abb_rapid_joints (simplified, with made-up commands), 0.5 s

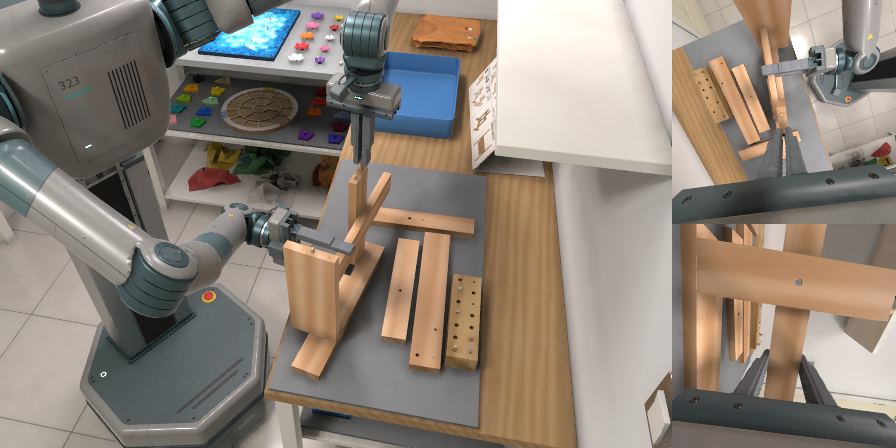R joints 69 -9 -128 101 -24 -104 -153, 556 196 949, 95 33 0, 0 0 100, 50. L joints 121 58 -117 124 -77 82 -9, 487 314 1102, 0 0 -100, -94 -33 0, 6. Torso joints 771. Base. Camera 1070 -376 1818, -49 51 -71, 73 68 -1
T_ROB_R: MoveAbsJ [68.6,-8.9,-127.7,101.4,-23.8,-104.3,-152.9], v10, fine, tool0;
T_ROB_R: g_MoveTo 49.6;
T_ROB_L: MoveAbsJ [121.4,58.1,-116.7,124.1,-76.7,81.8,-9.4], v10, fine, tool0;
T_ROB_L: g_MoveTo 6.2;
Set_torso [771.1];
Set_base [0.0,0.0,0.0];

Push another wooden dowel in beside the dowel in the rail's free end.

T_ROB_R: MoveAbsJ [68.6,-8.9,-127.6,101.3,-23.9,-104.3,-153.0], v10, fine, tool0;
T_ROB_R: g_MoveTo 39.5;
T_ROB_L: MoveAbsJ [120.2,58.2,-117.0,124.3,-78.0,81.0,-9.2], v20, fine, tool0;
T_ROB_L: g_MoveTo 0.2;
Set_base [0.0,-0.2,0.0];
